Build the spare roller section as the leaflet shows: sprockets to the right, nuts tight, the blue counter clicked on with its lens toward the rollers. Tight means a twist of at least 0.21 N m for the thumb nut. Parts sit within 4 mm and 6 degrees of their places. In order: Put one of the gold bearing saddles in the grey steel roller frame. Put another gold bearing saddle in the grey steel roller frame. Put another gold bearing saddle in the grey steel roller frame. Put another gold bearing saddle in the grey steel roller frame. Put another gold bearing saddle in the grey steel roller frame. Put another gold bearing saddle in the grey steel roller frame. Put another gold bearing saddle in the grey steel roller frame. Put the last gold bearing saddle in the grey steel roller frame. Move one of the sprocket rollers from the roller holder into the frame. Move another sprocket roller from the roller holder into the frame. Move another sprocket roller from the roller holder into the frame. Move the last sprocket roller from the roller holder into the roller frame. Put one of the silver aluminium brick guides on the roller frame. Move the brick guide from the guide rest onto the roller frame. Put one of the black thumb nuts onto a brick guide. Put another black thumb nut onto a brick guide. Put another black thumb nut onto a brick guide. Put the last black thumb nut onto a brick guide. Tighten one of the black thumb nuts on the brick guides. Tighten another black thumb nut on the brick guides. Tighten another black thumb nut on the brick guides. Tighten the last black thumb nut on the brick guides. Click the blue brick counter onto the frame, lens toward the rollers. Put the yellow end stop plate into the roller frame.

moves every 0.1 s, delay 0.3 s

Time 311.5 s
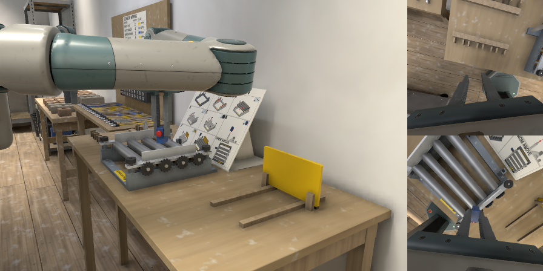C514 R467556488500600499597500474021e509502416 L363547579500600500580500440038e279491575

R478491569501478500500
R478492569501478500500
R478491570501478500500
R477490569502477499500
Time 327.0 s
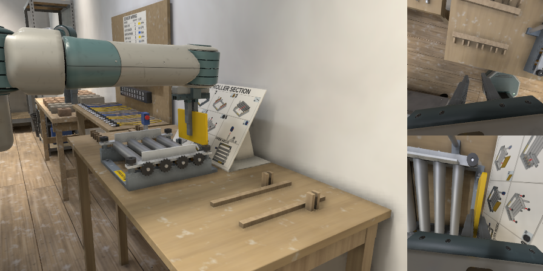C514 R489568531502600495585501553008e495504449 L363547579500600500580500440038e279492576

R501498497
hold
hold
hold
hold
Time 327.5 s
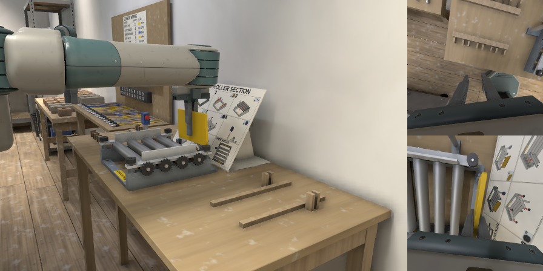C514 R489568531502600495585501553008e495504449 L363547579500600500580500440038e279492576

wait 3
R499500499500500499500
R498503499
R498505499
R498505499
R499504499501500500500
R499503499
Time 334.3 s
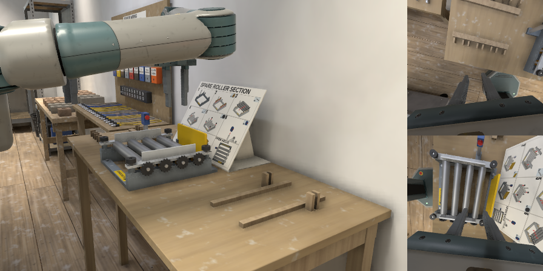C514 R477539512501600501585499553047e503486432 L363547579500600500580500440038e279492576

hold
hold
hold
hold
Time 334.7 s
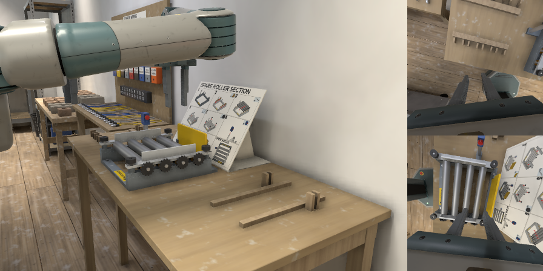C514 R477539512500600500585500553047e503486432 L363547579500600500580500440038e279492576

hold
hold
hold
hold
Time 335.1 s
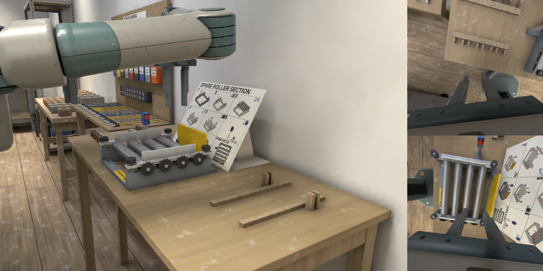C514 R477539512500600500585500553047e503486432 L363547579500600500580500440038e279492576

done
